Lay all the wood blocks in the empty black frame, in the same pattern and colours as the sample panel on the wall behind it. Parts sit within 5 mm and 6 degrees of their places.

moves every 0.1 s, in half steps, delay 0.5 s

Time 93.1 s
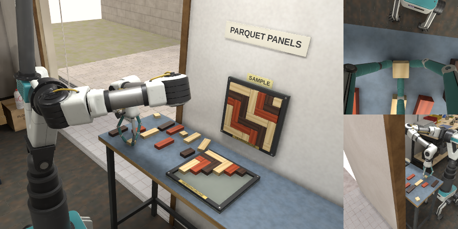C527 R459693555500600500463500593037t500474699i522513700m479512700e504593480

R596470455498538499500
R623486442498546499500
R640494435500550500500
R643498432500552500500e493522384
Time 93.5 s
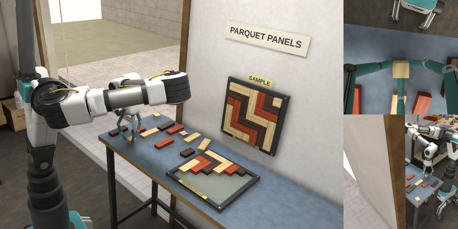C527 R460688554500600500464500593036t500475699i521513699m480512699e504588477

R644498430499554497500e488518398
R643498432499554497500e486516412
R643498432499552497500e486518426
R645496433499552497500i494494498e486518437
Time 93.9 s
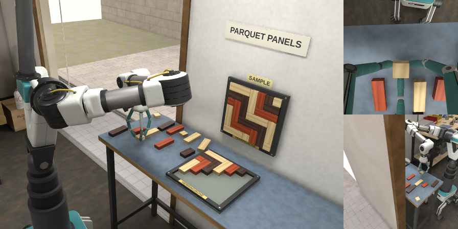C527 R476683547500600500485500599036t500475699i521513699m480511699e504588460

R646498431499552497500e487514448
R645498433499554497500e490516459
R643498432499554497500e493510475
R643498432499552497500
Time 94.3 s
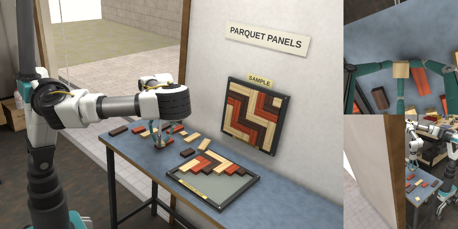C527 R501683536499600500516500599036t500475699i521513699m480511699e502591444

R645496433501552498500
R644496430501552498500
R644496430501552498500e509508519
R643496432499552497500
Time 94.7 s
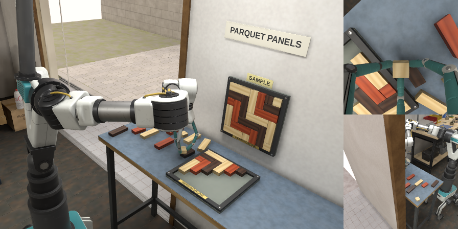C527 R523683526499600500541500591035t500475700i522513699m480511699e500593438

R644496435499552497500
R638498435499554497500
R626500439499554497500
R604502449499548497500e519520579
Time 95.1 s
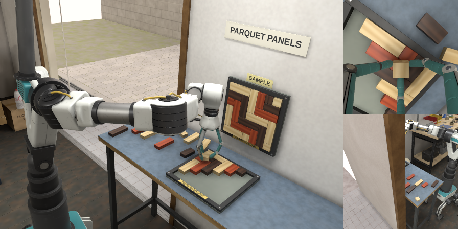C527 R548683514499600500567500574035t500475700i522513699m480511699e500595437

R575508463499540497500
R545510477499528497500
hold
hold
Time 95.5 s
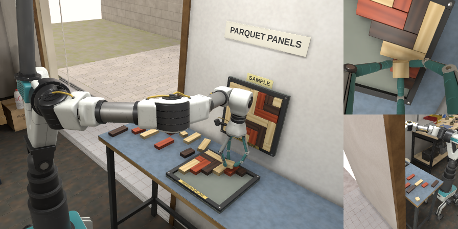C527 R572683503499600500586501550035t500475700i522513699m480511699e502596444

hold
hold
hold
hold
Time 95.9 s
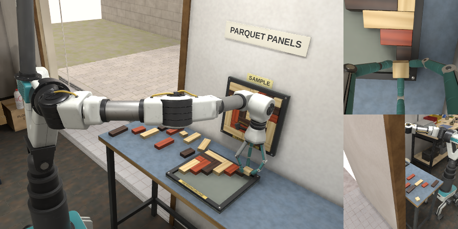C527 R588685495499600500596501526035t500475700i522513699m480511699e505599455

hold
R496494501
hold
hold
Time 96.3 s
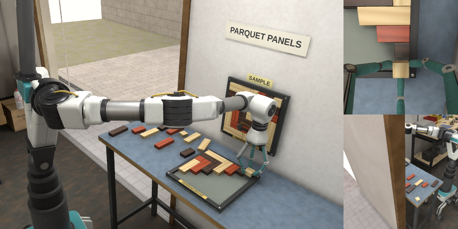C527 R589685495500600500597501525035t500475700i522513699m480511699e505599455

Ri494496499m504497499
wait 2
R494500500i493495498
R491506501
R492512499
R494518500
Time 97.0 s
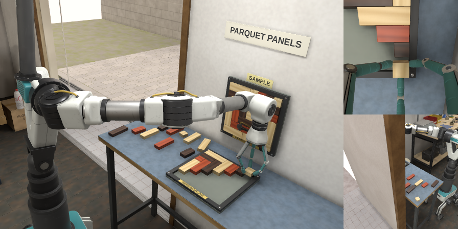C527 R589685495500600500597500525036t500475699i522513700m480511700e505599455

R497518501
R499514504
R499508504
hold
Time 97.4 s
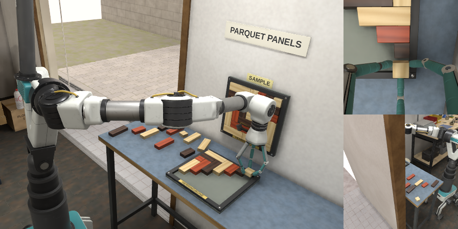C527 R588686495500600500597500525035t500475700i521513700m480511700e505600455

hold
hold
Rt500504499i495496498m503499499
R497498501t500501500i498499500m501500500
